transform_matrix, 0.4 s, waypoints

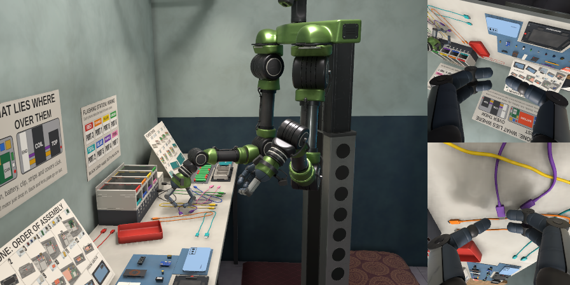R 527 -112 31, 11 20 -97, -99 6 -10, 24, tips 0 -21 129, 12 20 131, -12 20 131. L 422 451 292, 57 -46 -68, 40 88 -26, 20, tips 0 19 129, 12 -17 130, -12 -17 130. Base. Camera 791 1661 735, -23 -95 -23, -97 24 -3
right matrix: -0.036 -0.993 0.110 0.527 -0.978 0.058 0.200 -0.112 -0.205 -0.100 -0.973 0.031; gripper: 0.024; thumb: 0.000 -0.021 0.129; index: 0.012 0.020 0.131; middle: -0.012 0.020 0.131
left matrix: -0.720 0.402 0.566 0.422 0.125 0.877 -0.464 0.451 -0.682 -0.263 -0.682 0.292; gripper: 0.020; thumb: 0.000 0.019 0.129; index: 0.012 -0.017 0.130; middle: -0.012 -0.017 0.130
base: 0.000 0.000 0.000

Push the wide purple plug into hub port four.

right matrix: -0.026 -0.993 0.116 0.527 -0.978 0.049 0.201 -0.111 -0.205 -0.108 -0.973 0.005; thumb: 0.000 -0.022 0.129
left matrix: -0.720 0.402 0.565 0.423 0.125 0.877 -0.464 0.451 -0.682 -0.264 -0.682 0.292
